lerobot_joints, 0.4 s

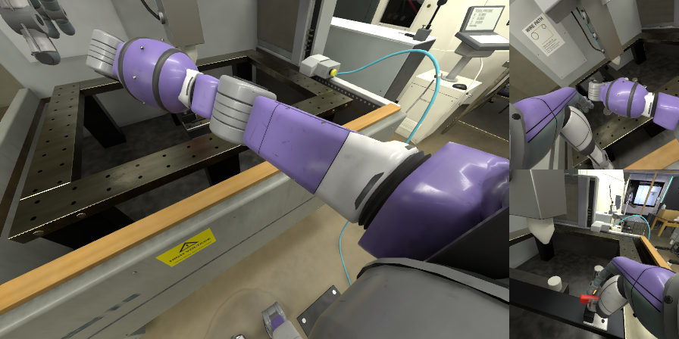R joints 100 -2 -61 41 16 -105 129, 693 -116 1086, 45 -3 -89, -5 -100 1, 6, tips 14 36 123, 23 55 124, 6 58 125, -10 43 56. L joints 139 25 -71 105 87 -107 79, 419 21 1324, 0 0 -100, -100 0 0, 96, tips 15 12 123, 21 -106 124, 4 -106 125, -13 -107 122. Torso joints 481. Camera 126 -40 1367, 55 -34 -76, -53 -85 0
{"right_j1.pos": 99.9, "right_j2.pos": -1.5, "right_j3.pos": -61.2, "right_j4.pos": 41.2, "right_j5.pos": 15.6, "right_j6.pos": -104.6, "right_j7.pos": 128.8, "right_grip.pos": 6, "right_thumb_x.pos": 13.7, "right_thumb_y.pos": 35.9, "right_thumb_z.pos": 123.2, "right_index_x.pos": 23.3, "right_index_y.pos": 55.4, "right_index_z.pos": 124.3, "right_middle_x.pos": 6.4, "right_middle_y.pos": 58.1, "right_middle_z.pos": 124.9, "right_ring_x.pos": -9.8, "right_ring_y.pos": 43.1, "right_ring_z.pos": 55.8, "left_j1.pos": 139.0, "left_j2.pos": 25.1, "left_j3.pos": -71.0, "left_j4.pos": 105.1, "left_j5.pos": 87.3, "left_j6.pos": -106.9, "left_j7.pos": 78.5, "left_grip.pos": 100, "left_thumb_x.pos": 15.0, "left_thumb_y.pos": 12.0, "left_thumb_z.pos": 123.1, "left_index_x.pos": 21.1, "left_index_y.pos": -105.6, "left_index_z.pos": 124.2, "left_middle_x.pos": 4.0, "left_middle_y.pos": -106.2, "left_middle_z.pos": 125.3, "left_ring_x.pos": -12.6, "left_ring_y.pos": -106.9, "left_ring_z.pos": 121.5, "t1.pos": 480.5}

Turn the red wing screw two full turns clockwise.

{"right_j1.pos": 101.7, "right_j2.pos": 4.1, "right_j3.pos": -64.6, "right_j4.pos": 51.0, "right_j5.pos": 21.8, "right_j6.pos": -105.0, "right_j7.pos": 125.9, "right_grip.pos": 14, "right_thumb_x.pos": 13.4, "right_thumb_y.pos": 31.1, "right_thumb_z.pos": 123.3, "right_index_x.pos": 24.2, "right_index_y.pos": 59.5, "right_index_z.pos": 124.4, "right_middle_x.pos": 7.3, "right_middle_y.pos": 62.7, "right_middle_z.pos": 124.8, "right_ring_x.pos": -9.8, "right_ring_y.pos": 43.1, "right_ring_z.pos": 55.7, "left_j1.pos": 139.0, "left_j2.pos": 24.8, "left_j3.pos": -71.1, "left_j4.pos": 104.9, "left_j5.pos": 87.3, "left_j6.pos": -106.9, "left_j7.pos": 78.6, "left_grip.pos": 100, "left_thumb_x.pos": 15.0, "left_thumb_y.pos": 12.0, "left_thumb_z.pos": 123.1, "left_index_x.pos": 21.1, "left_index_y.pos": -105.6, "left_index_z.pos": 124.2, "left_middle_x.pos": 4.0, "left_middle_y.pos": -106.2, "left_middle_z.pos": 125.3, "left_ring_x.pos": -12.6, "left_ring_y.pos": -106.9, "left_ring_z.pos": 121.5, "t1.pos": 480.5}
